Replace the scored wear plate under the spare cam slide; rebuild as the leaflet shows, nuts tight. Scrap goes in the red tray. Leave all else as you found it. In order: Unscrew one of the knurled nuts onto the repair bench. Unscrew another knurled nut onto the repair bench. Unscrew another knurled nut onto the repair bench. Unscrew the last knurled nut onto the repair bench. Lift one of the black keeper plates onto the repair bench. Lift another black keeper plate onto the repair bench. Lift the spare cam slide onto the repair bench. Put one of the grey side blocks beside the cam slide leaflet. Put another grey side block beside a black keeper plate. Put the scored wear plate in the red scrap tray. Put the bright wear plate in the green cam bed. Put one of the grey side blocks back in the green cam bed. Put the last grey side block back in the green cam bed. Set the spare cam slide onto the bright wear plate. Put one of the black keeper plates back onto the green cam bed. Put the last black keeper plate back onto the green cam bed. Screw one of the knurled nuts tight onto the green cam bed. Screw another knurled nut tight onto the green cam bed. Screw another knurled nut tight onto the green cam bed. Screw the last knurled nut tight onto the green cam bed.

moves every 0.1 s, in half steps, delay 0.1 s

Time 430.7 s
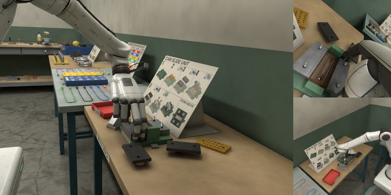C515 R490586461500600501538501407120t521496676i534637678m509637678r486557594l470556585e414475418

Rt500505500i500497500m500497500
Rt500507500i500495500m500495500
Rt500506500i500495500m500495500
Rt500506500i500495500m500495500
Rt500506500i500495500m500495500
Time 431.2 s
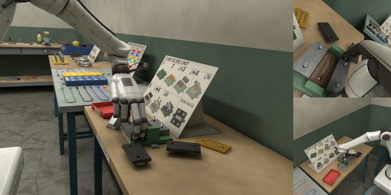C515 R490586461500600501538501408105t521504676i534630678m509631678r486557594l470556585e414475418

Rt500501500i500499500m500499500
Rt501518501i499492501m500492500r500500498l500500498
Rt502538498i499482501m499483498r500500496l500500496
Rt503553493i498474500m499475497r500500496l501500496
R499494498t503551493r500500496l501501496
R498486496t503552492i498473499m500474496r500500496l501501496
R500474496r500500496
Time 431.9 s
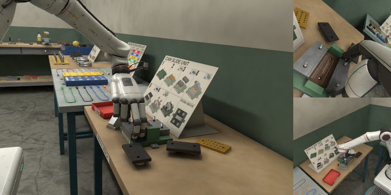C515 R490586461500600501538501408101t522507677i533629678m509630678r486557588l470557579e414475418

R501460497r499501496l500501497
R499454498r499501496l500501497
R499450498
R499454498r500501497l500501497
R499462498
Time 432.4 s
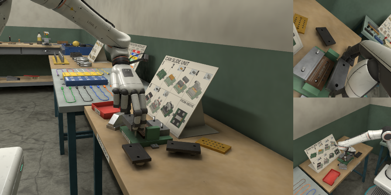C515 R490576461500600501538501408101t522507677i533629678m509629678r486558582l469558574e412472415

R499478498
Rt502551492r500502499l500501499
hold
hold
R499482498i499473499r499502499
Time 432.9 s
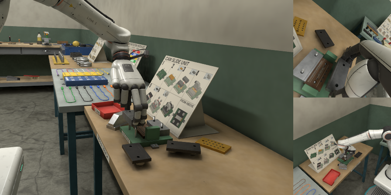C515 R490574461500600501538501408101t521507677i533629678m509629678r486560580l469560572e411472414

R501474506
R504478529
R506490552
R510496577
R514498592
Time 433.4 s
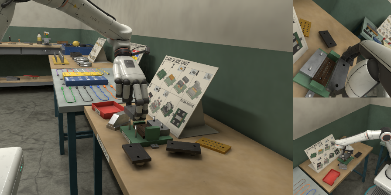C515 R492571473500600500538500408101t521507677i534629678m510630678r485561579l469560572e415477422

R515506598
R515514598
R512522597
R512532593
R514540581504500500500
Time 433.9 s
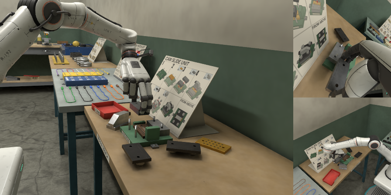C515 R495578500500600499538500407101t521507677i534629678m510629678r485561579l469560572e423497442

R512546571
R508542549
R505534526
R504522509
R501512502
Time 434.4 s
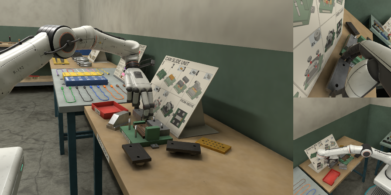C515 R497590512499600500537501407101t521507677i534629678m510629678r485561579l469560572e427513452

R499502498502500499500
hold
hold
R498498496t502526499i499487501m499487499
Rt501500500i500500501m500499500
Rt500499500i500501500m500501500
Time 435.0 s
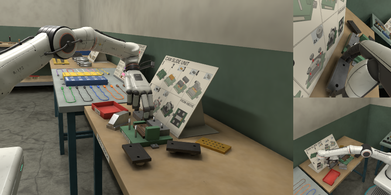C515 R497591512500600501537501407102t521506677i534630678m509630678r485561579l469560572e427513452

Rt500499500i500501500m500501500
Rt500499500i500502500m500502500
R499494498t500499500i500502500m500502500
R499480498t500490500i500508500m500508500r500497504l501497503
R500462496t500491500i500507500r500496505l500498504
R501448488t500495500i499503500m500504500r500497509l501497508
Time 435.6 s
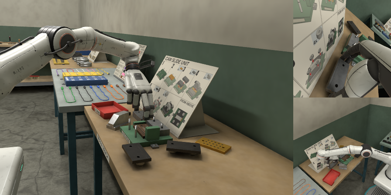C515 R498589512499600501537501407114t521500677i534635678m510635678r486560580l469559573e427513452

R506442478i499498500m499499500r500499507l501499505
R514442457r500499505
R524446435r500500503l501500502
R530460419t501501500m500499500r500500503l500500502
R534474409r500500503l500500502
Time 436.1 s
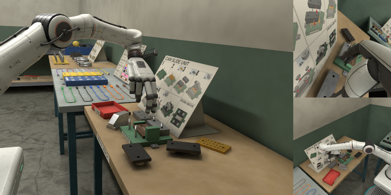C515 R502574501500600502538502407121t521495677i533637678m509638678r486557591l469556581e427499442

R537488401r500500502l500500502
R537494401499500498500l501500502
R534496409
R527498423497502499500l501499501
R517502449
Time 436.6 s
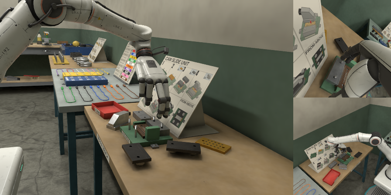C515 R511572478500600502538502408120t521496677i533637678m509637678r486557594l470556584e426487429

R509510472
R501524488
R499536494
R499526498
hold
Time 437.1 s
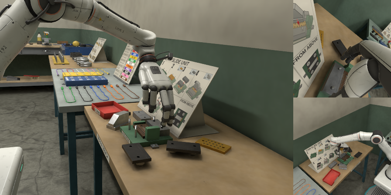C515 R514577471500600501537501407120t521496677i533637678m509637678r486557594l470555584e428486427

hold
hold
R498512496
R498528496
R499536498
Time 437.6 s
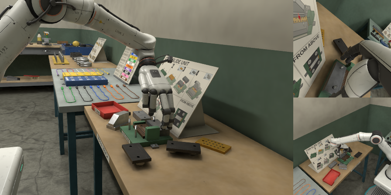C515 R514582471500600501537501407120t521496677i533637678m509637678r486557594l470555584e428487428

R499530498501500497500
R498516496
R498504496
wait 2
Rt500504500i500497500m500495500
hold
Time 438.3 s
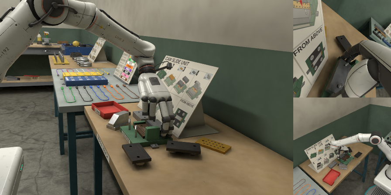C515 R514586471501600501537501407120t521496677i533637678m509637678r486557594l470555584e429488428

Rt500504500i500497500m500495500
Rt500504500i500497500m500495500
Rt500504500i500497500m500495500
Rt500504500i500497500m501500500
Rt500499500i500497500m500501500
Ri500497500
Rt500508500i500498500m500496500
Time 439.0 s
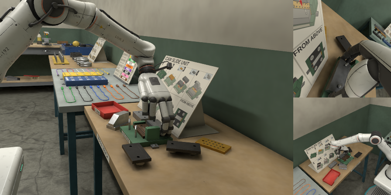C515 R514586471501600501537501407106t522503677i533630678m509631678r486557594l470555584e429488428

Rt501528500i499489501m500486499r500501497l500501497
Rt502545496i499479500m500478497r500500496l501500496
Rt502550494i499475500m499475497r500500496l501501496
R499494498t503551493i499474499m499474496r500500496l501501496
R499488498r500500496
R499478498r500501496l500501497
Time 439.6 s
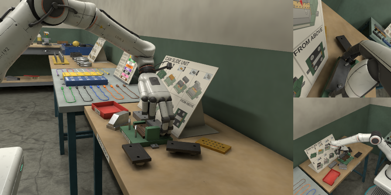C515 R514586471501600501537501407101t522506677i533629678m509629678r486557587l470557578e429488428

R499464498r500501496l500501497
R499456498
R498452496r500501496l500501497
R498454496
R499458498
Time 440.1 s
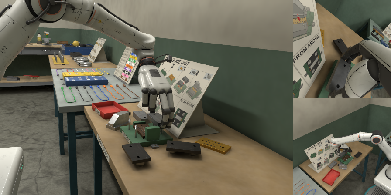C515 R514577471501600501537501407101t522506677i533629678m509629678r486558581l469559574e427486426

R499470498r499502498l500501498
R499484498
hold
hold
R498492496
